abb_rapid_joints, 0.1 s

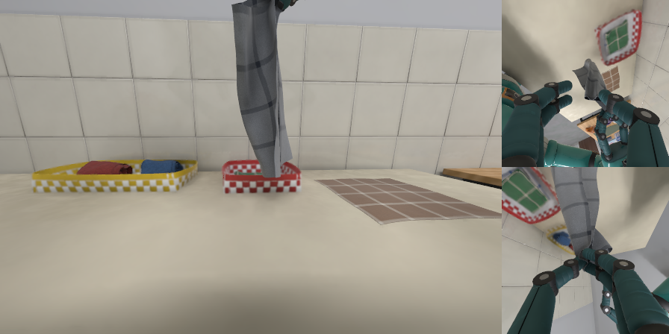R joints 126 80 -56 113 121 -69 -88, 461 -64 1122, 21 65 -73, -93 36 5, 0, tips 0 -7 147, 12 4 147, -12 5 147. L joints 151 75 -76 105 -52 83 45, 436 81 1144, 15 -41 -90, 88 -36 31, 37, tips 0 28 145, 12 -27 147, -12 -27 146. Torso joints 359. Base. Head -3 12. Camera 185 -5 934, 98 -5 -21, -5 -100 0
T_ROB_R: MoveAbsJ [126.4,79.8,-56.0,112.7,120.9,-68.6,-87.7], vmax, fine, tool0;
T_ROB_R: g_MoveTo 0.0;
T_ROB_R: Set_thumb [0.0,-7.1,146.7];
T_ROB_R: Set_index [11.5,4.0,147.4];
T_ROB_R: Set_middle [-11.5,4.5,146.9];
T_ROB_L: MoveAbsJ [150.6,75.4,-76.5,105.2,-51.7,83.1,44.9], vmax, fine, tool0;
T_ROB_L: g_MoveTo 37.5;
T_ROB_L: Set_thumb [0.0,28.0,145.0];
T_ROB_L: Set_index [11.5,-26.6,147.0];
T_ROB_L: Set_middle [-11.5,-26.6,146.4];
Set_torso [359.3];
Set_base [0.0,0.0,0.0];
Set_head [-2.9,12.1];

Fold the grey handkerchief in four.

T_ROB_R: g_MoveTo 0.5;
T_ROB_R: Set_thumb [0.0,8.8,138.9];
T_ROB_R: Set_index [11.5,-8.3,141.8];
T_ROB_R: Set_middle [-11.5,-6.1,142.2];
T_ROB_L: MoveAbsJ [151.2,75.9,-76.9,107.0,-52.5,81.1,50.6], vmax, fine, tool0;
T_ROB_L: g_MoveTo 36.6;
T_ROB_L: Set_thumb [0.0,27.0,145.0];
T_ROB_L: Set_index [11.5,-25.8,146.1];
T_ROB_L: Set_middle [-11.5,-26.5,146.5];
Set_base [0.1,0.1,0.0];
